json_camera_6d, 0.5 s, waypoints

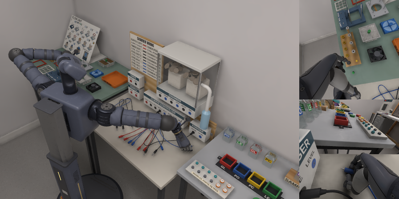R 271 331 1769, 39 64 66, 31 59 -75, 8, tips 17 31 106, 18 63 107, 7 43 71, -10 41 62, -22 40 56. L -550 -159 1967, 51 74 44, 75 -13 -65, 72, tips 15 12 123, 16 -106 124, 6 -44 74, -10 -40 66, -21 -39 60. Base. Camera 2133, 1 -79 -61
{"right": {"position": [0.271, 0.331, 1.769], "rotation": [0.868, -0.496, -0.027, 0.312, 0.587, -0.747], "gripper": 0.008, "thumb": [0.017, 0.031, 0.106], "index": [0.018, 0.063, 0.107], "middle": [0.007, 0.043, 0.071], "ring": [-0.010, 0.041, 0.062], "little": [-0.022, 0.040, 0.056]}, "left": {"position": [-0.550, -0.159, 1.967], "rotation": [0.425, -0.661, 0.619, 0.750, -0.125, -0.649], "gripper": 0.072, "thumb": [0.015, 0.012, 0.123], "index": [0.016, -0.106, 0.124], "middle": [0.006, -0.044, 0.074], "ring": [-0.010, -0.040, 0.066], "little": [-0.021, -0.039, 0.060]}, "base": [0.000, 0.000, 0.000]}

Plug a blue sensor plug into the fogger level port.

{"right": {"position": [0.269, 0.332, 1.769], "rotation": [0.838, -0.545, -0.004, 0.370, 0.574, -0.731], "gripper": 0.005, "thumb": [0.017, 0.034, 0.106], "index": [0.018, 0.060, 0.107], "middle": [0.007, 0.043, 0.074], "ring": [-0.010, 0.041, 0.066], "little": [-0.021, 0.039, 0.060]}, "left": {"position": [-0.550, -0.159, 1.967], "rotation": [0.425, -0.657, 0.623, 0.752, -0.127, -0.647], "gripper": 0.071, "thumb": [0.015, 0.012, 0.123], "index": [0.016, -0.106, 0.124], "middle": [0.006, -0.044, 0.074], "ring": [-0.010, -0.040, 0.066], "little": [-0.022, -0.039, 0.060]}, "base": [0.000, 0.000, 0.000]}
